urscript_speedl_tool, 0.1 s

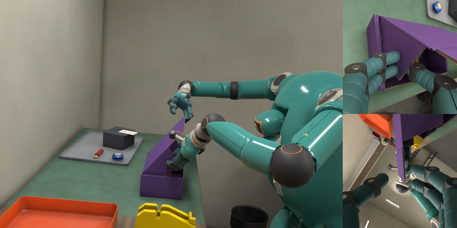R 55 304 1314, -13 33 -94, 80 59 10, 32, tips 0 -25 146, 12 24 147, -12 24 147. L 39 412 1089, -45 72 53, 18 -51 84, 2, tips 0 10 145, 12 -8 146, -12 -10 147. Base. Camera 548, 2 22 97, 100 -8 0

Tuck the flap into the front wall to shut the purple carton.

speedl(in_tool([-0.001, 0.006, 0.064, 0.00, 0.00, 0.00]), a=5) # right
rq_move(198) # right
set_thumb([0.000, 0.022, -0.005]) # right
set_index([0.000, -0.022, -0.004]) # right
set_middle([0.000, -0.022, -0.004]) # right
speedl(in_tool([0.000, 0.000, 0.000, 0.00, 0.00, 0.00]), a=5) # left
rq_move(255) # left
set_thumb([0.000, -0.057, -0.033]) # left
set_index([0.000, 0.046, -0.015]) # left
set_middle([0.000, 0.044, -0.022]) # left
set_base([0.000, 0.000, 0.00])
